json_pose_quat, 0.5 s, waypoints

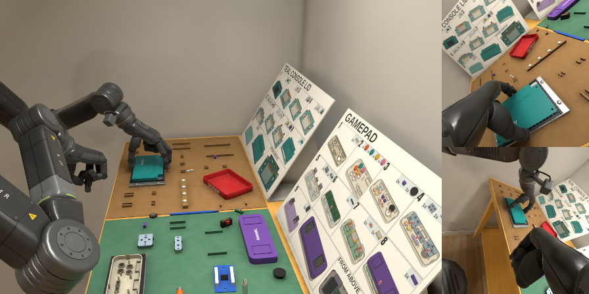R 281 -1 67, 0 0 -100, 84 54 0, 0, tips 21 44 80, 17 47 124, 6 43 74, -10 40 66, -22 38 60. L 456 160 24, -4 2 -100, -97 26 5, 85, tips 15 0 125, 24 -100 125, 6 -100 125, -10 -40 62, -21 -39 56. Base. Camera 279 -889 538, 33 85 -41, 93 -36 -1
{"right": {"position": [0.281, -0.001, 0.067], "rotation": [0.002, -0.478, -0.878, 0.001], "gripper": 0.000, "thumb": [0.021, 0.044, 0.080], "index": [0.017, 0.047, 0.124], "middle": [0.006, 0.043, 0.074], "ring": [-0.010, 0.040, 0.066], "little": [-0.022, 0.038, 0.060]}, "left": {"position": [0.456, 0.160, 0.024], "rotation": [0.013, 0.609, -0.793, -0.020], "gripper": 0.085, "thumb": [0.015, 0.000, 0.125], "index": [0.024, -0.100, 0.125], "middle": [0.006, -0.100, 0.125], "ring": [-0.010, -0.040, 0.062], "little": [-0.021, -0.039, 0.056]}, "base": [0.000, 0.000, 0.000]}

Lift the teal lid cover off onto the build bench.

{"right": {"position": [0.281, 0.000, 0.067], "thumb": [0.022, 0.045, 0.081], "index": [0.017, 0.048, 0.125], "middle": [0.007, 0.043, 0.074]}, "left": {"position": [0.456, 0.160, 0.026], "rotation": [0.015, 0.612, -0.790, -0.016], "gripper": 0.065, "thumb": [0.015, -0.004, 0.125], "index": [0.024, -0.095, 0.125], "middle": [0.006, -0.096, 0.125], "ring": [-0.010, -0.041, 0.060], "little": [-0.021, -0.040, 0.055]}, "base": [0.000, -0.001, 0.000]}
